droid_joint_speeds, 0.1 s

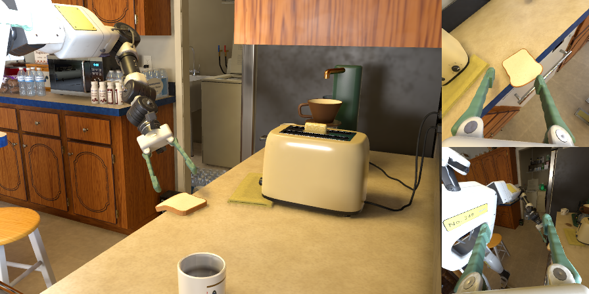R joints 85 34 -30 107 -66 50 -115, 414 -61 460, -47 88 -7, 88 48 5, 124. L joints 39 89 -60 127 1 -16 41, 483 392 58, 70 -37 -62, -68 -62 -40, 96. Torso joints 507. Camera 1083 -520 443, -43 86 -26, 89 45 1

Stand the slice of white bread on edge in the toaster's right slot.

[0.00, 0.00, -0.01, -0.01, 0.00, 0.00, 0.00, 0.00, -0.27, 0.00, -0.24, -0.29, 0.76, 0.68, -0.84, 0.50, 0.000]
